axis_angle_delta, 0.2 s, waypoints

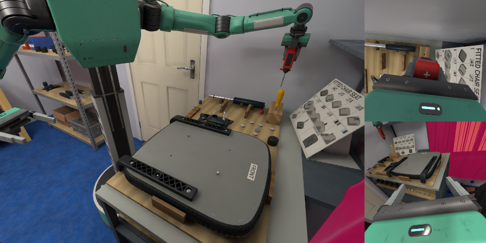R 292 -315 229, 63 73 -27, 76 -65 -1, 110. L 539 828 364, -12 32 -94, 94 33 -1, 42. Base. Camera 947 -195 523, -70 51 -51, 59 80 -1

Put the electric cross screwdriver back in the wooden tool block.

right position: 0.0 0.0 0.0; rotation: 1.00 0.01 0.08 0.1
left position: 0.1 1.9 -4.7; rotation: 0.28 0.02 0.96 1.6; gripper: 3.2
base: 0.0 0.0 0.0
